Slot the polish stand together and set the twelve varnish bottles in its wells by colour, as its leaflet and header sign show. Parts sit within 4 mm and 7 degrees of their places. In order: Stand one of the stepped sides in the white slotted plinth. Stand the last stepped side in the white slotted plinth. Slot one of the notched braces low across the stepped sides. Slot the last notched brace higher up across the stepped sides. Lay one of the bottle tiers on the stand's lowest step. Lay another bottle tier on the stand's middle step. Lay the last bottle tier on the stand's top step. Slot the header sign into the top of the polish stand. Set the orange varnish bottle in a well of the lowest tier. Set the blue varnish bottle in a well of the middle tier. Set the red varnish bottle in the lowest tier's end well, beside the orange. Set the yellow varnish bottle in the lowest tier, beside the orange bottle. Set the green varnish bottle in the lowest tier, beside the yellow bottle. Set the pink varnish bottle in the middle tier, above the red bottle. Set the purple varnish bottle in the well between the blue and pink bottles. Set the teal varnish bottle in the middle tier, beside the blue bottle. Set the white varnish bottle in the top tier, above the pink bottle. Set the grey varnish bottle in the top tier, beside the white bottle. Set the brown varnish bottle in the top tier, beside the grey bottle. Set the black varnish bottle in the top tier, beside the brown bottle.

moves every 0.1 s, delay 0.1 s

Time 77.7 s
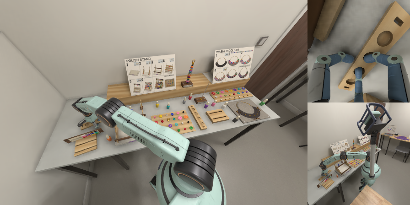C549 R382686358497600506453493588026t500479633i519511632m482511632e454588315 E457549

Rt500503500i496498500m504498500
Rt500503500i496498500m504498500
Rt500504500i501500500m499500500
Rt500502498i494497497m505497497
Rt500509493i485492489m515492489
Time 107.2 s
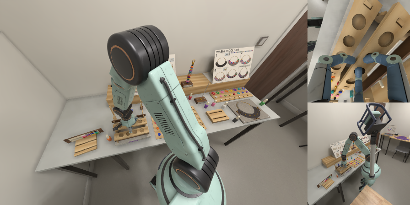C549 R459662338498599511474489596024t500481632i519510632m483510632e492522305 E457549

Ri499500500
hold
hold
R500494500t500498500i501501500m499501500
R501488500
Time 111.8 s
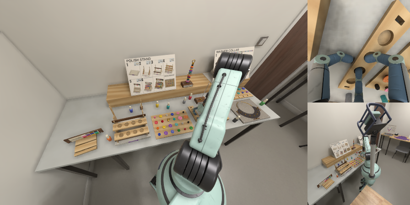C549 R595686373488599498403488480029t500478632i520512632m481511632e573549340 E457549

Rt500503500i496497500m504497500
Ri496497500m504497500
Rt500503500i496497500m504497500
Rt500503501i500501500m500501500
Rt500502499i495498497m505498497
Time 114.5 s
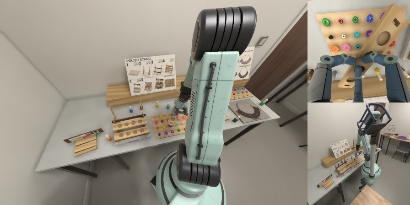C549 R541653361494600504410493542016t500486630i516507633m485507633e534515315 E457549

R439487488500523501500
R439488489500522502500
R439489489501522502500
R438490489501521502500t500511493i474490476m526490476
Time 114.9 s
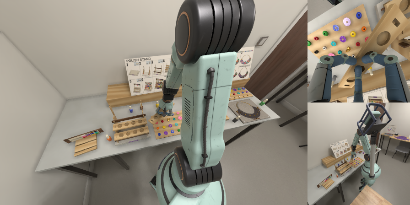C549 R515647356495600506429492570016t500486630i516507633m485507633e523511305 E457549

R436492490500520502500
R436494491500519502500
R436495493500518502500
R437496494501516502500
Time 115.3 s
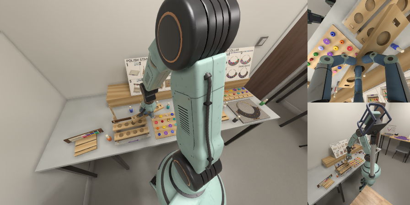C549 R488644352497600509453491588016t500486630i516507633m485507633e515511300 E457549

R440498495501513502500
R446500496500510501500t500510494i473491476
R458502498500507501500
R471503499
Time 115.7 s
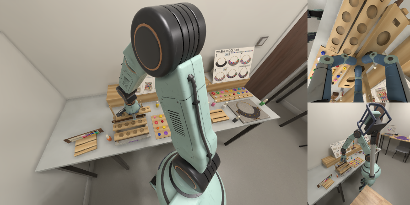C549 R463643349499599511472489595016t500486630i516507633m485507633e504514301 E457549

R485506500500501501500
R495509500
R499507501
R500503501500500501500t500509495i473491475m527491475
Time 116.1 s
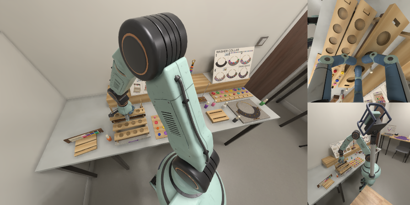C549 R455645349499599511475489596016t500486630i516507633m485507633e499517303 E457549

hold
hold
hold
R501494500503500501500
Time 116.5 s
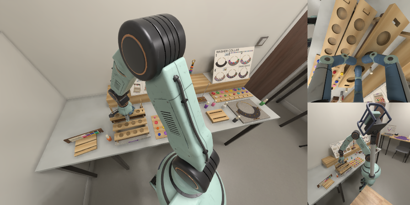C549 R455646349498599511476489596016t500486630i516507633m485507633e499518303 E457549

R501490500506500502500
R501489499507500502500
R500492499507500502500t500508496i472491474
R500501499
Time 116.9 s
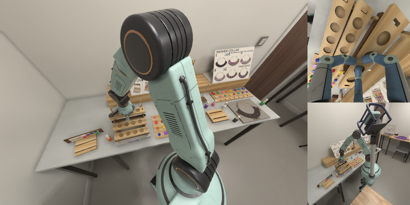C549 R455643350495598518476482595016t500486630i516507633m485507633e501515300 E457549

R500508499
R500508500
hold
hold
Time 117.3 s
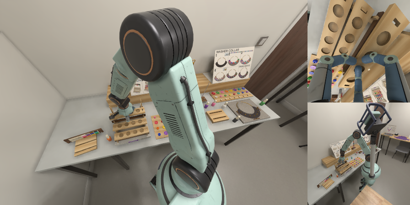C549 R455644349495598521476478595016t500486630i516507633m485507633e501515300 E457549

Rt500507497i472492474
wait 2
R500501501m528491474
R500503502i472492473
R500504503t500507498
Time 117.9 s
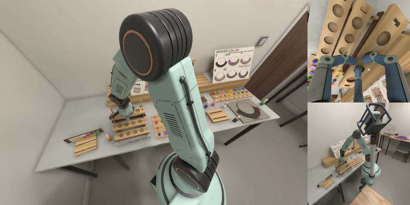C549 R455645350495598521476478595016t500486630i516507633m485507633e500515300 E457549

R500504503
R500504503t500506498
R499505502
R499505502
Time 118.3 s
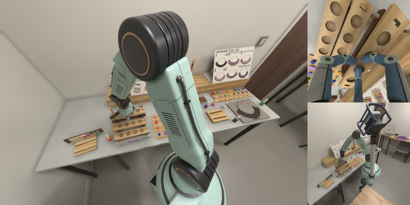C549 R455647351495598521476478595016t500486631i516508633m485508633e499517301 E457549

R499505501
R500504501
Rm528492473
hold
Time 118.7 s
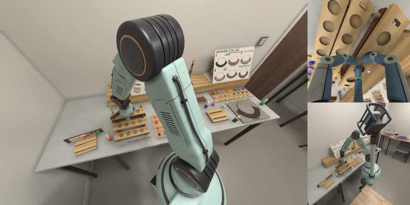C549 R455649351495598521476478595016t500486631i516508633m485508633e498518303 E457549

Rt500505498
hold
Rt500505499
hold
R501500500i471493472
R501501500
hold
R500501499
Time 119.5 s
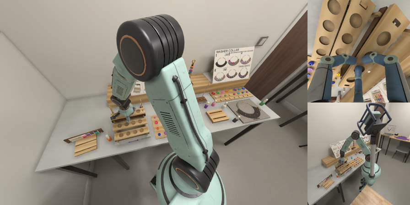C549 R455649351495598521476478595016t500486632i516508633m485507633e498518303 E457549

hold
R499501500
hold
R499501500t500504498
